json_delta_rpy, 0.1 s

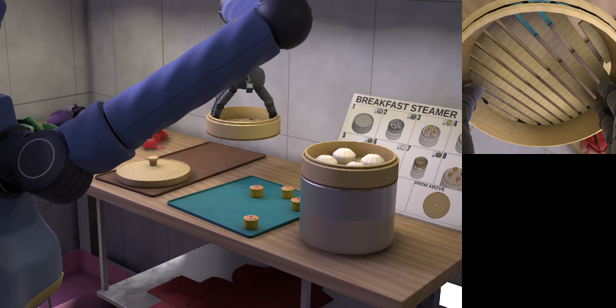R 784 -395 1003, 29 14 -95, -43 90 0, 152, tips 0 -87 177, 15 88 179, -15 88 178. Base. Camera -1017 -1061 1455, 89 35 -28, 37 -93 0

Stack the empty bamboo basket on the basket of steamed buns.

{"arm": {"position": {"x": -14.9, "y": -17.1, "z": 7.4}, "rotation": {"roll": 0.2, "pitch": 0.2, "yaw": 0.6}, "thumb": {"thumb_x": 0.0, "thumb_y": 1.0, "thumb_z": 0.9}, "index": {"index_x": 0.0, "index_y": 1.2, "index_z": 0.0}}}
